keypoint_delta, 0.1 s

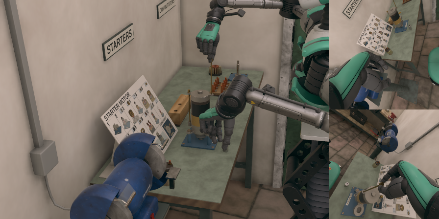R 151 576 1629, -3 100 -3, -47 -4 -88, 1, tips 16 35 124, 16 56 126, 7 45 63, -10 43 56, -22 42 51. L 123 613 1045, 0 100 1, 38 1 -92, 24, tips 15 -27 124, 23 -67 125, 6 -66 125, -10 -41 66, -21 -39 60. Base. Camera 956, -2 44 90, 100 5 0

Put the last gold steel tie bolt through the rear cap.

R500505500498500496502500504t502515495i502487495m500499500r500500500l500500500 L500500500502500496498500504t500500500i500500500m500500500l500500500 B500500500
